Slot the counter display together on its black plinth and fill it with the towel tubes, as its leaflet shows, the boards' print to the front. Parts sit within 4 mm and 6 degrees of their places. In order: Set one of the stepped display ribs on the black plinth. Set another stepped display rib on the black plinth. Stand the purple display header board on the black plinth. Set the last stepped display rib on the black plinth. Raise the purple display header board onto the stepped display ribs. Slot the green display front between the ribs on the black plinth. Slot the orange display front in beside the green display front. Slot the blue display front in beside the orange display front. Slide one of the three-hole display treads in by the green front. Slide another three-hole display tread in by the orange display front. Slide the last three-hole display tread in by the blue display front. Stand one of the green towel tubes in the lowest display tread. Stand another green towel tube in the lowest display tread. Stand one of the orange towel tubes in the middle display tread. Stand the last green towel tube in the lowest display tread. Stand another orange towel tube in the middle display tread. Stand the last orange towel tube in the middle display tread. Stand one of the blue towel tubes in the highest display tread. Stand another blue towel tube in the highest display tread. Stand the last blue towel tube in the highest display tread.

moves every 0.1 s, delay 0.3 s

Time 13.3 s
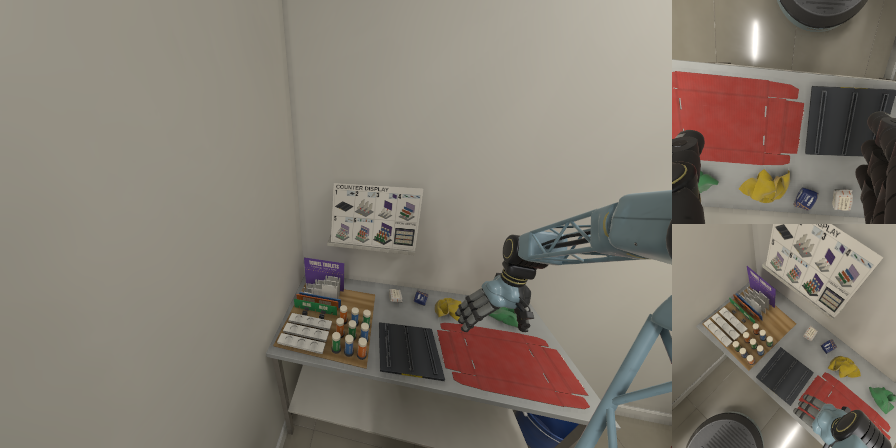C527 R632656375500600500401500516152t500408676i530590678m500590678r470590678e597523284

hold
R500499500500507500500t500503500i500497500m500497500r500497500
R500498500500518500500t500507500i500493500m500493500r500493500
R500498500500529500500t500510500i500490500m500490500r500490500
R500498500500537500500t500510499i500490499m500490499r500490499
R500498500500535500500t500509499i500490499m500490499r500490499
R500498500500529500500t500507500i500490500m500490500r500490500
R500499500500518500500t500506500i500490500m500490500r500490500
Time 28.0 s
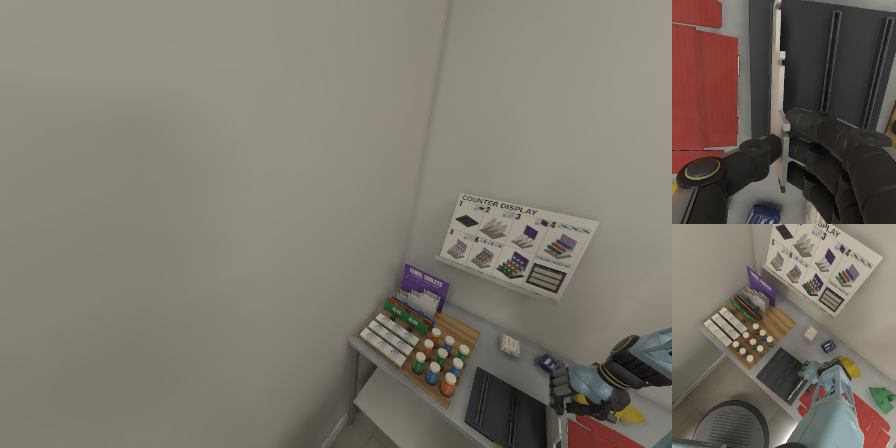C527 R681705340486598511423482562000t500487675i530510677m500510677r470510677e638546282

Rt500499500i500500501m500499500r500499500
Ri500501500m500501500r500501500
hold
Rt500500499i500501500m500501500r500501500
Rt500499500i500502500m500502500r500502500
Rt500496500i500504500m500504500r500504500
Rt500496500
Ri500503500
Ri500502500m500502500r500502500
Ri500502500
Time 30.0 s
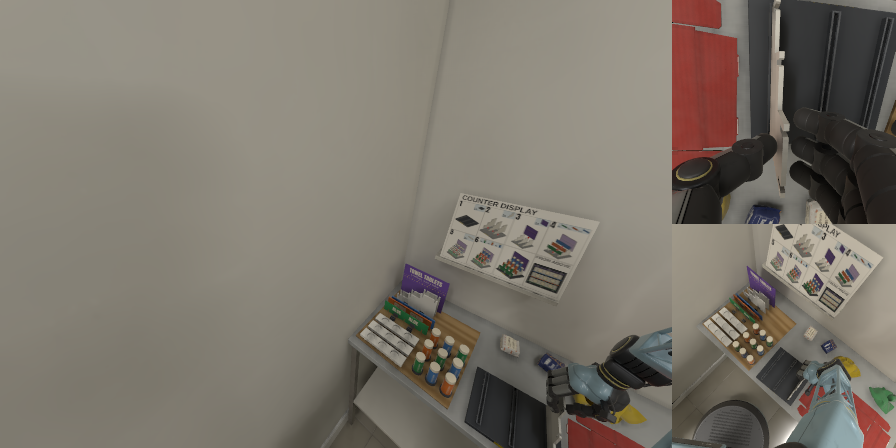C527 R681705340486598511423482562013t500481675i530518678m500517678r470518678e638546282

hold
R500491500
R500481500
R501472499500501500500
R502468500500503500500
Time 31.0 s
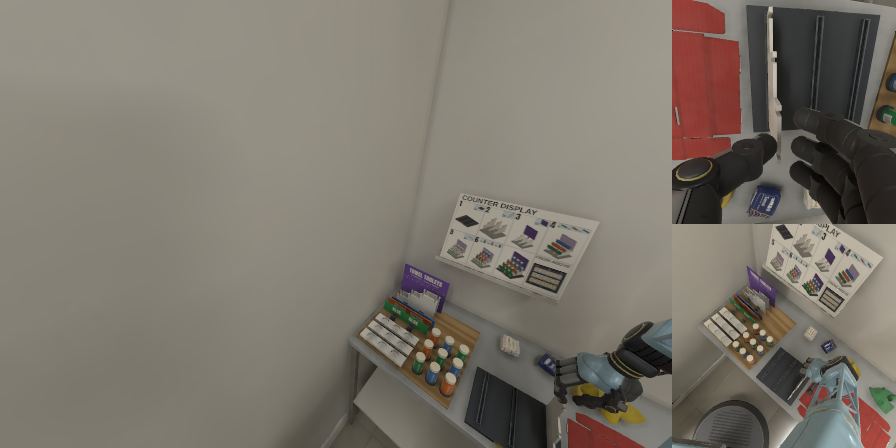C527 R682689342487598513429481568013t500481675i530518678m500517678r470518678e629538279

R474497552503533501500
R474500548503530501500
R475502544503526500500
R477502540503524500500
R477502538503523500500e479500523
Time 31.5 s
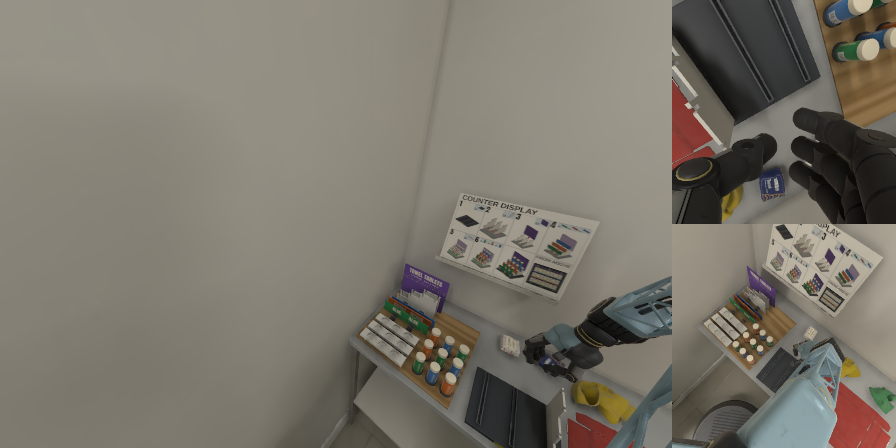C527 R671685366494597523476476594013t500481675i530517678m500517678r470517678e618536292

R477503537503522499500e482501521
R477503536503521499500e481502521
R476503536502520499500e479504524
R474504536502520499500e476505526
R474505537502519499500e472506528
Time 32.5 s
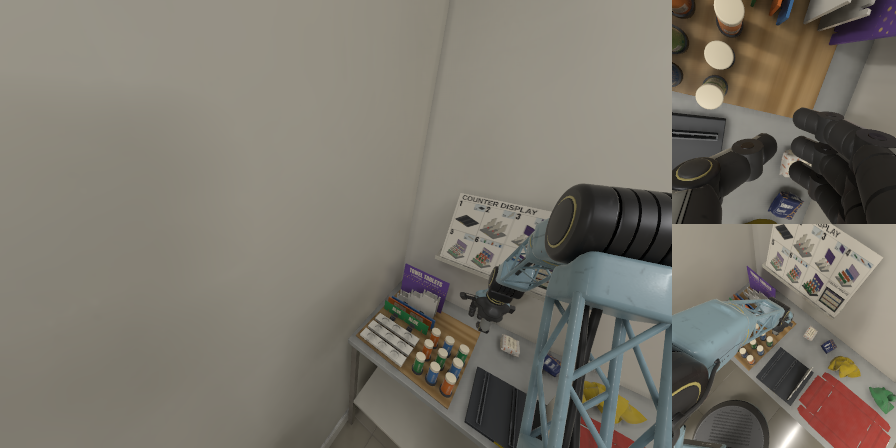C527 R645689408517595528549468581013t500481675i530517678m500517678r470517678e593540321

R465509552501508499500e472523534
R464510553501506499500
R467509550501504499500
R472509544501502499500
R481509529
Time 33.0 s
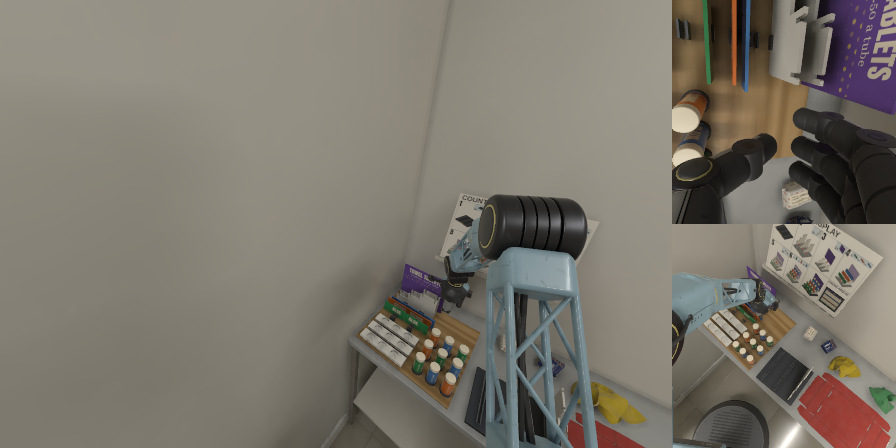C527 R627693434524594525564466569013t500481675i530517678m500517678r470517678e579552339

R491510514
R498506505
R500502501501500500500
hold
hold
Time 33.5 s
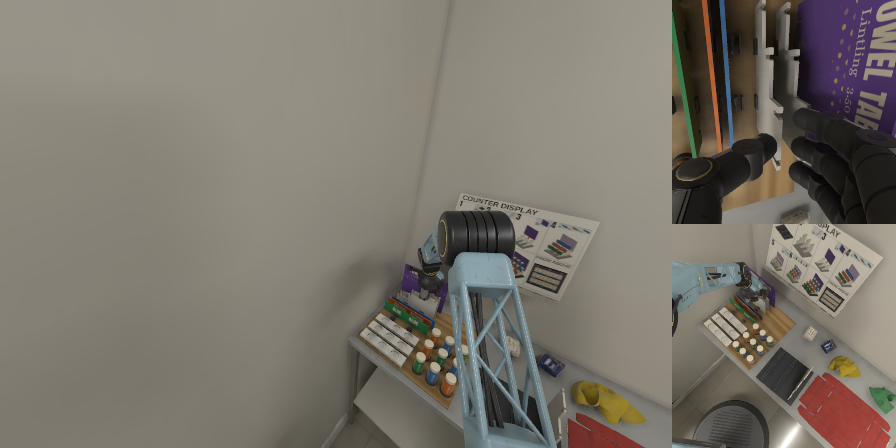C527 R616698451525594525565465567013t500481675i530517678m500517678r470517678e572561348

hold
hold
hold
R501500499
hold
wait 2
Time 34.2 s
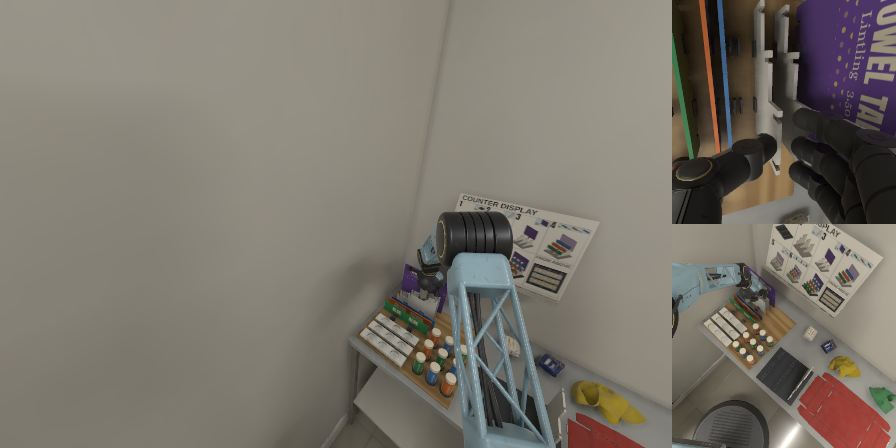C527 R616699451525593525565464567013t500481675i530517678m500517678r470517678e572561348

R499500500
R499501501
R500505501
R500509500
R500511500
R500511500
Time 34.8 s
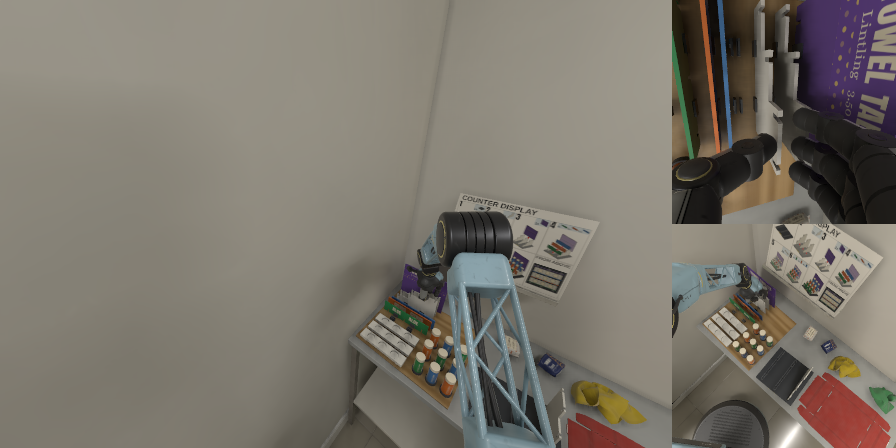C527 R616699451525593525565464567013t500481675i530517678m500517678r470517678e572562348

R500510500
R500508500t500501501i500497500m500498500r500497500
R500505500t500504501i500494500m500494500r500494500
hold
Rt500505500i500494500m500494500r500494500
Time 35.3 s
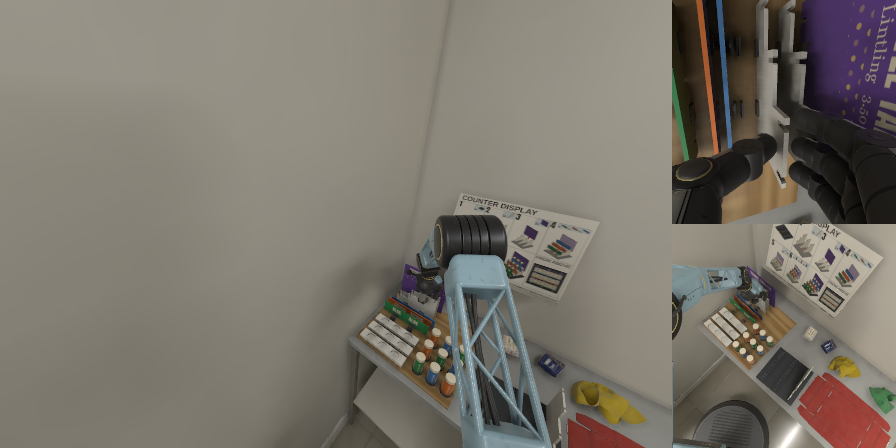C527 R616705451525593525565464567013t500481675i530517678m500517678r470517678e572565350

Rt500506500i500494500m500494500r500494500
Rt500505498i500497499m500498499r500497499
Rt500514493i500494496m500494496r500494496
Rt500522488i500490494m500490494r500489494
R500500500t500523488i500489495m500489495r500488494
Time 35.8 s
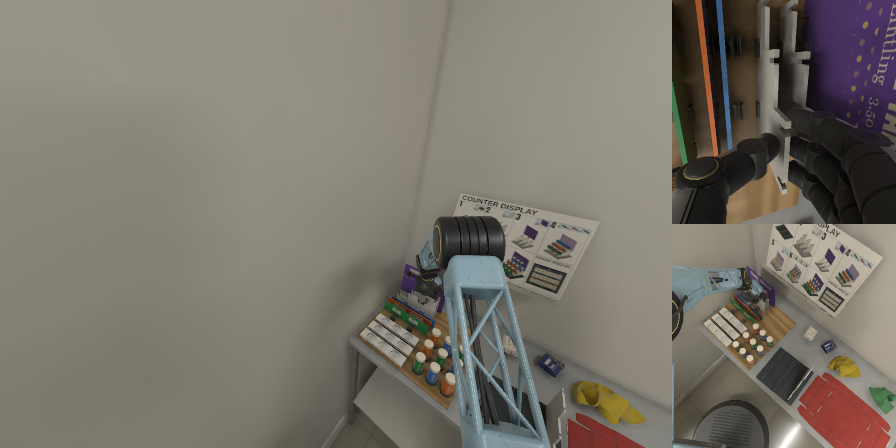C527 R616705451525593525565464567002t500484677i530510679m500510679r470510679e572565350

Ri500488495m500488495r500487494
hold
R501498500499500501500
R501496500496500504500
R501494501495500506500
R501494502495500506500
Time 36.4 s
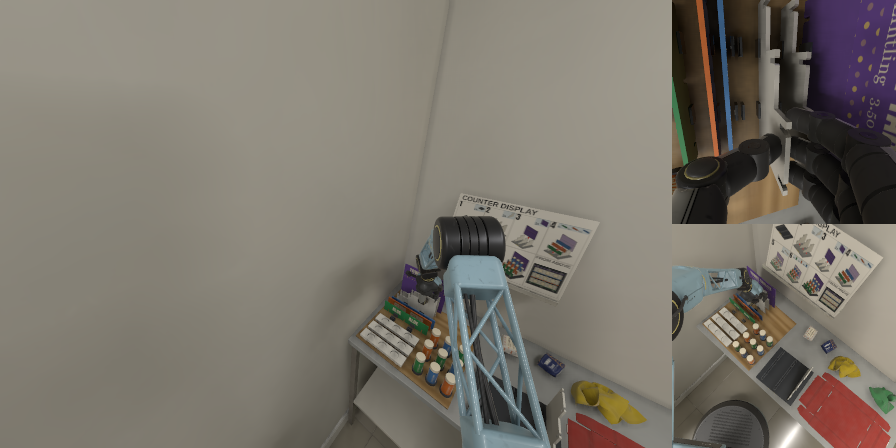C527 R615706451525594525565465567000t500487675i530510678m500510677r470510678e573565350

R500489500496500504500
R501481498
R505471489500499501500
R513465475500497501500
R521465461500493500500
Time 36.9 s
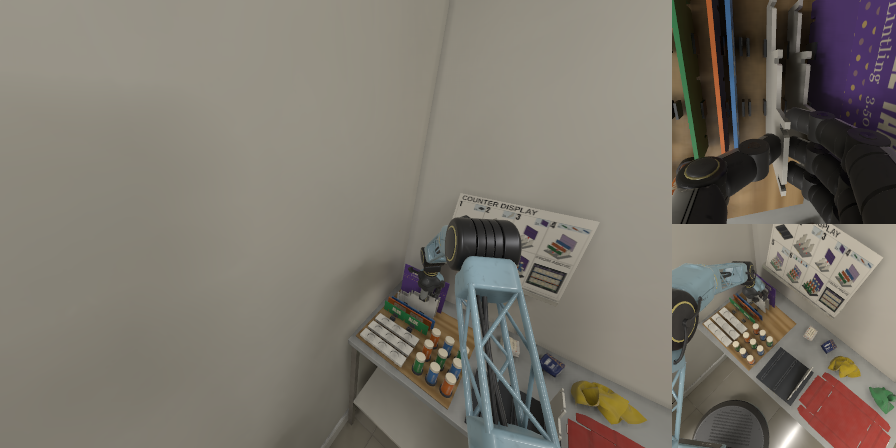C527 R616701451517597517568476569000t500487675i530509677m500509677r470509677e579565349

R526468451500488500500
R525474448500484501500
R524481452499481501500e527472458
R521487456499479501500e520479464
R518490461499478501500e515483469
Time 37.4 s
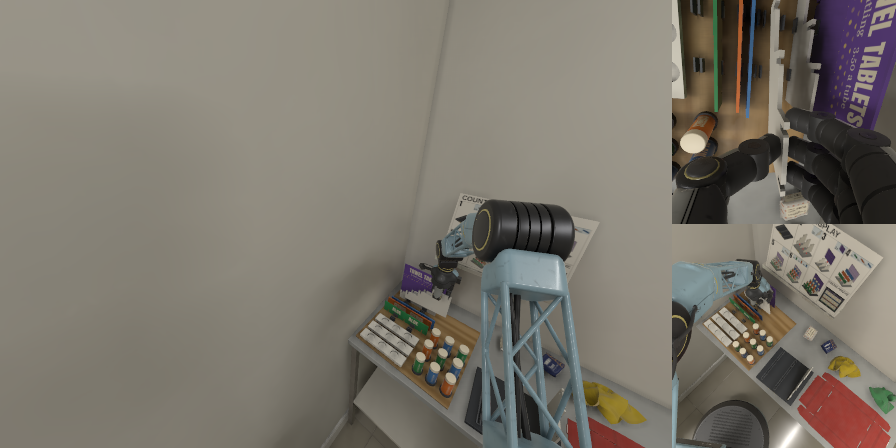C527 R625684433515597520557475578000t500487675i530509677m500509677r470509677e589545329

R517492463499477501500e515487473
R518494465499476502500e517489475
R518496466499476502500e516492477
R518497465500476501500m500490496r500489496e515494479
R518499465499476501500e515495481
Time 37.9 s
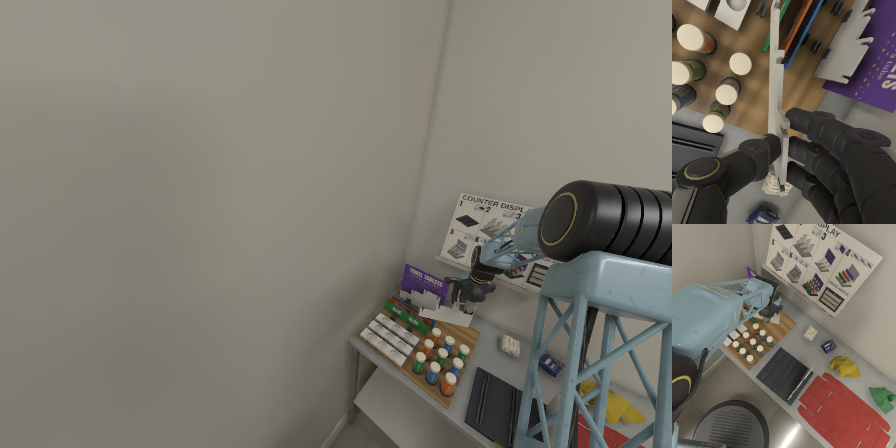C527 R635678410505597523522476595000t500487675i530509677m500509677r470509677e598536312

R519500466499476501500e519497481
R520504464499476501500e524500479
R523508460499476501500e527502478
R524511456499476501500
R527517453499475501500
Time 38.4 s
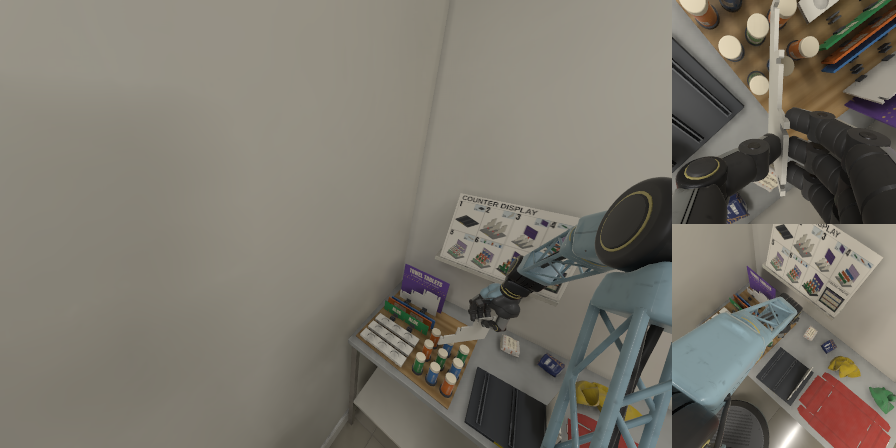C527 R645677391493597522478477595000t500487675i530509677m500509677r470509677e607533300

R529523448499473501500
R528528450500475501500
R524532456500480501500
R516531471499487500500
R508526486499493500500
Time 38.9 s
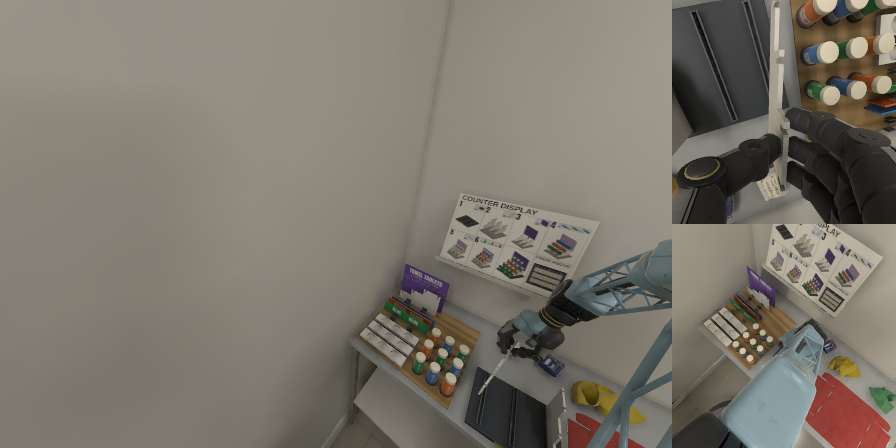C527 R659686366483597515437478574000t500487675i530509677m500509677r470509677e625538288

R502515496
R500505499
hold
hold
hold
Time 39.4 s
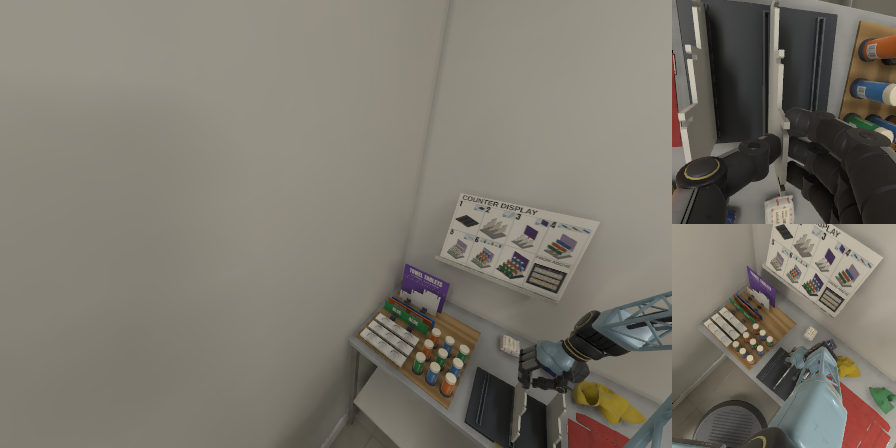C527 R665699355480597511425477562000t500487675i530509677m500509677r470509677e633544287

hold
hold
R499499501
hold
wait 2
R500501500
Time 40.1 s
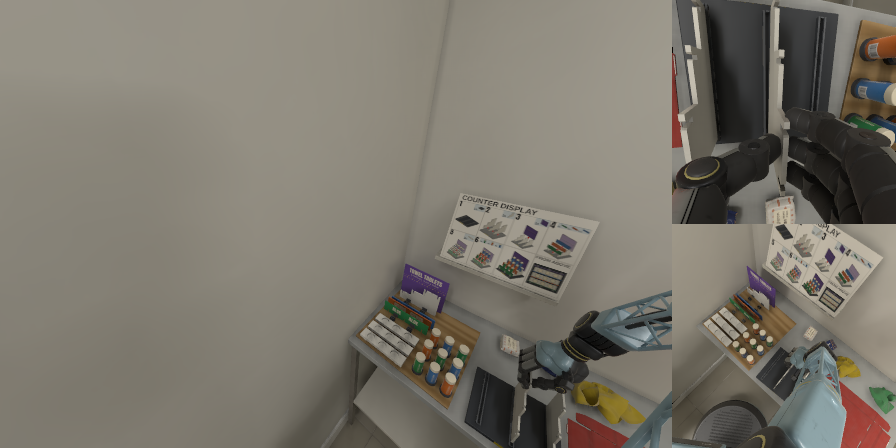C527 R665699355480597511425478563000t500487675i530509677m500509677r470509677e633544287

R499503500499499499500
R499505500498499498500
R499505500498499498500
R500505499
R500505499
R500505500
